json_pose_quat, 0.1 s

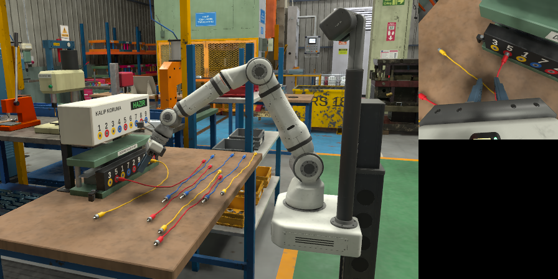R 671 169 966, 48 26 -84, 47 -88 -1, 26. Base. Camera 54 1419 1381, 26 -94 -22, -96 -26 -1
{"arm": {"position": [0.671, 0.169, 0.966], "rotation": [0.071, -0.931, -0.229, -0.275], "gripper": 0.026}, "base": [0.000, 0.000, 0.000]}

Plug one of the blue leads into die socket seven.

{"arm": {"position": [0.654, 0.173, 0.964], "rotation": [0.093, -0.909, -0.306, -0.268]}}
